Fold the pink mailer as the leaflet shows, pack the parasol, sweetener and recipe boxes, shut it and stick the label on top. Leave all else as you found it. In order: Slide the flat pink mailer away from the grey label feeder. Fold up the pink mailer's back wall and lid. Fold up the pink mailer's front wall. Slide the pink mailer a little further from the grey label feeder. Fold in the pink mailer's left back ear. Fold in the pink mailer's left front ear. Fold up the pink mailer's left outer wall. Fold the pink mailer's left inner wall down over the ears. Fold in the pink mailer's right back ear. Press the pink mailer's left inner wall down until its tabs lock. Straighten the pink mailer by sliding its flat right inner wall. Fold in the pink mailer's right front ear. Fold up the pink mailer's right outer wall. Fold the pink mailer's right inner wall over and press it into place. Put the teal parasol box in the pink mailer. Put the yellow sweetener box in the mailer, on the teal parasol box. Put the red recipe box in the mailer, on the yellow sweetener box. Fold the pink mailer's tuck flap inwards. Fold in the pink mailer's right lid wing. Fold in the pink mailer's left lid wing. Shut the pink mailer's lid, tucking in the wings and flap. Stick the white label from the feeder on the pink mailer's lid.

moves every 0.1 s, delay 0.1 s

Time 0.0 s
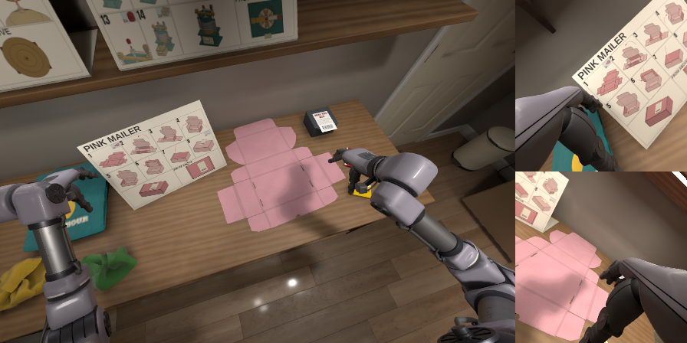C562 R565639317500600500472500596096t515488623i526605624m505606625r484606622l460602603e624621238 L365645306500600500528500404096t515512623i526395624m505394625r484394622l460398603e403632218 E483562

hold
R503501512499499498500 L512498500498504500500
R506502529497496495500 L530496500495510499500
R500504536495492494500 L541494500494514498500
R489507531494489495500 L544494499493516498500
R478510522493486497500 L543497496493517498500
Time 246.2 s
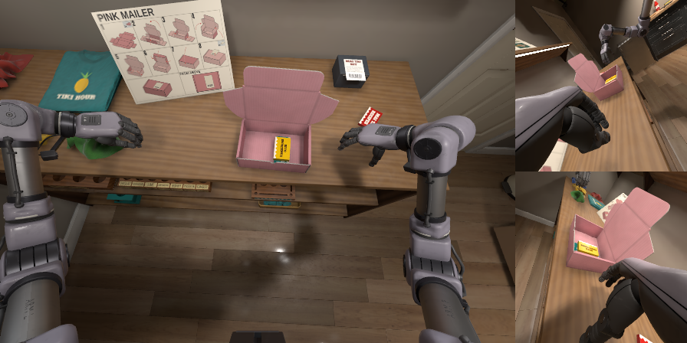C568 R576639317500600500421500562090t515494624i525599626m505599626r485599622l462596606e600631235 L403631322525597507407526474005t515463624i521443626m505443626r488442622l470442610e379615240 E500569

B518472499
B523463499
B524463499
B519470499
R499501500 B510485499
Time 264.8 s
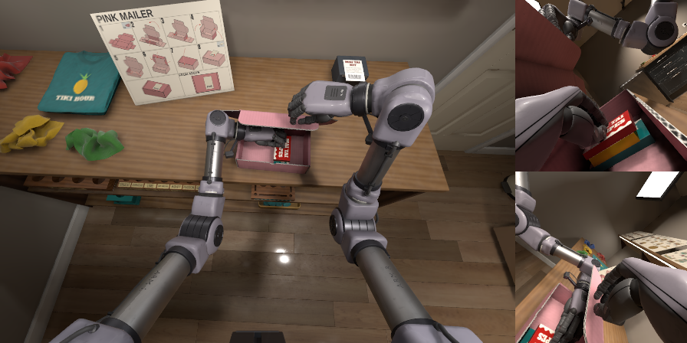C568 R523605324468591526408463516004t512538624i521557625m505557625r488557622l470558609e557632260 L516653333564577500423564502000t515452621i521441626m505443625r488442622l470442609e461632257 E500569

R499512495517506500500 Lt497544506
R499512495517506500500t505497501 Lt497544506
R499512497517505500500 Lt497544506l500500501
R500512499518505501500t505497502 Lt498544505
R500512501517505501500 Ll500500501
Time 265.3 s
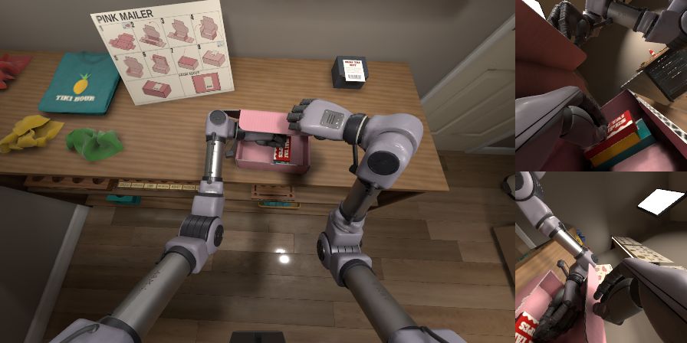C568 R523609322472578556410459512004t515538624i521557626m505557625r488557622l470558609e550642245 L516653333564577500423564502000t516452621i521442626m505443625r488442622l470442609e461632257 E500569

R500513502517505502500t503497501 Lt497543505
R500513504518505502500t502496501 Lt497542505
R501514507518505502500 Ll500499500
R501515514516504502500 Ll500500499
R502515522513503501500t500496501
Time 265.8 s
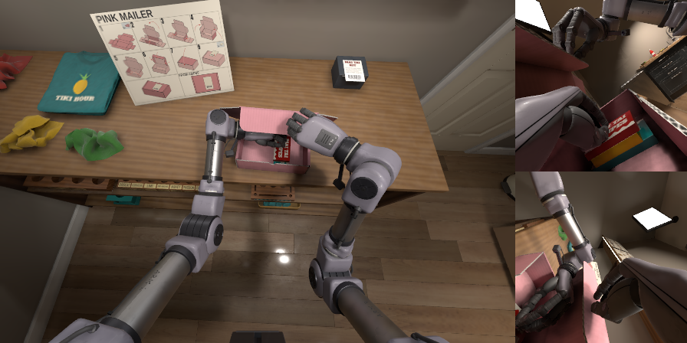C568 R523613325475555580412453505004t517537625i521557626m505557625r488557622l470558609e545649228 L517652334564577500423564502000t518455621i521442625m505443625r488442622l470441610e461631257 E500569

R503511528508502501500 Lt495542506
R503506531504501500500t500496500 Lt495542505
R503500532t500495500 Lt494543505
R503497532t499495500
R503497525500501500500 Lt494542505
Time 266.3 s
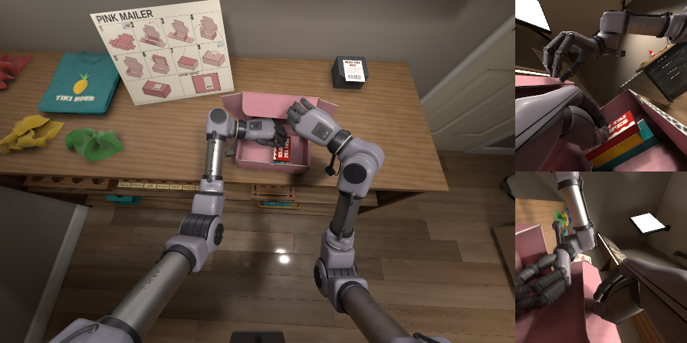C568 R525616339477543587413451501005t517537624i521557626m505557625r488557622l470558609e549648231 L517652334564577500423564502000t518455622i521442625m505443625r488442622l470442609e461631257 E500569

R502499513 Lt493542504
Rt499496502
R500502499 Lt493542504
Rt499495502 Lt493541505
hold
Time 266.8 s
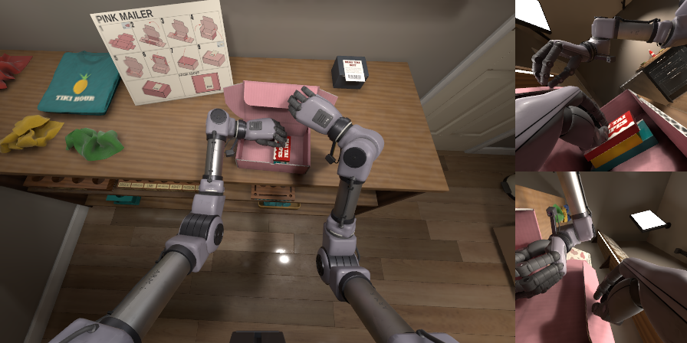C568 R526614345477543587413451502004t516537624i521557626m505557625r488557622l470558609e550646237 L517652334564577499423564502000t517455621i521442625m505443625r488442622l470442609e461631257 E500569

Lt493542505
R499498495496499499500 Lt493542504
R498492487490498499500
R498488483485497498500 Lt493541504
R499489485483496498500
